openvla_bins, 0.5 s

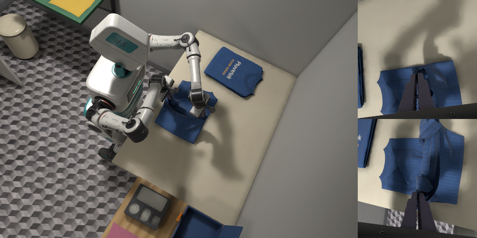R -50 -127 1609, 20 22 95, -49 86 -10, 4. L 135 -27 1583, 19 32 93, -50 85 -19, 5. Base. Camera 2405, 9 -40 -91

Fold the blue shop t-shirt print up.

142 114 178 138 127 127 0 143 114 179 129 127 127 0 128 128 128
